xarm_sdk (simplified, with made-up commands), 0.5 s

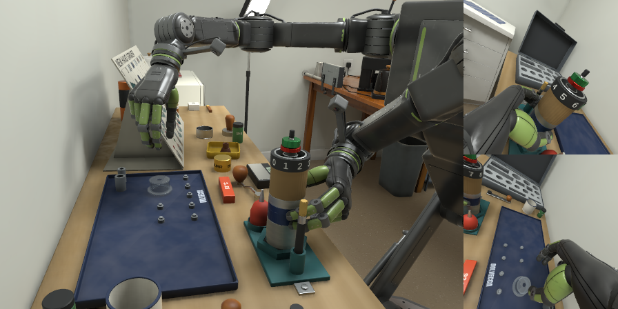R 623 -243 130, -1 1 -100, 74 67 0, 50, tips 15 14 124, 24 79 126, 7 79 125, -10 41 66, -22 39 60. L 519 23 76, 90 -23 -38, -25 -97 0, 47, tips 15 -16 124, 23 -79 125, 6 -79 126, -10 -43 56, -22 -42 50. Base. Camera 859 405 350, -49 -80 -35, -86 51 3
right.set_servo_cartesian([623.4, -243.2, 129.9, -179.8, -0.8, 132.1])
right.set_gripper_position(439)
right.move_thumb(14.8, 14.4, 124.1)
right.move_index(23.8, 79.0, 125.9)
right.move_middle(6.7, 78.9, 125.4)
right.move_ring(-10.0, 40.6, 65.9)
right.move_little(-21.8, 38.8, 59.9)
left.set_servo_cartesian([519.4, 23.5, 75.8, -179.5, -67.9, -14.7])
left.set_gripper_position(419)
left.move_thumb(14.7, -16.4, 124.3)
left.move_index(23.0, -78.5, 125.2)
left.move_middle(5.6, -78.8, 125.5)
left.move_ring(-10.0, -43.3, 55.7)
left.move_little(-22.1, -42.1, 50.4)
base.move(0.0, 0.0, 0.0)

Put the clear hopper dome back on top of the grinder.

right.set_servo_cartesian([628.1, -258.2, 66.5, -179.9, -0.2, 136.8])
right.set_gripper_position(438)
right.move_thumb(14.9, 14.6, 124.9)
right.move_index(23.7, 79.0, 125.8)
right.move_middle(6.7, 79.0, 125.3)
right.move_ring(-10.1, 40.7, 65.7)
right.move_little(-21.5, 38.7, 59.8)
left.set_servo_cartesian([518.6, 22.2, 76.2, -180.3, -68.1, -14.2])
left.set_gripper_position(289)
left.move_thumb(16.8, -47.4, 116.3)
left.move_index(22.0, -62.0, 121.6)
left.move_middle(5.5, -63.4, 122.1)
left.move_ring(-10.3, -42.8, 55.3)
left.move_little(-21.6, -41.6, 50.8)
base.move(0.0, -0.1, 0.0)
